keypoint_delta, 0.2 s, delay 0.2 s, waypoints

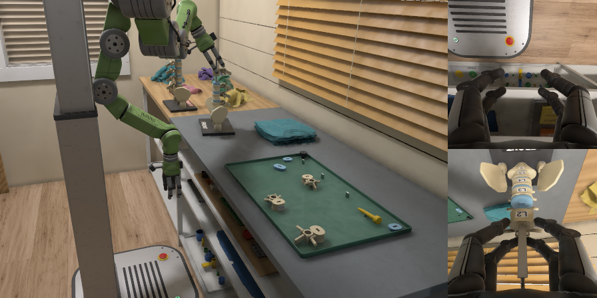R -17 295 1598, 51 86 7, -14 1 99, 38, tips 19 -27 147, 18 27 147, -18 10 143, -18 -10 143. L -208 788 1404, 0 100 0, -35 0 94, 59, tips 18 38 146, 18 -38 147, -18 -38 146, -18 38 147. Base. Camera 1320, 1 39 92, 100 -2 0

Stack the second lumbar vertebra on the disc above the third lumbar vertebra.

R500525500498500515502500486t500506499i498491498m500509503r500491503 L501500499497499505500500496t500500500i500499500m500500500r500500500 B500500500
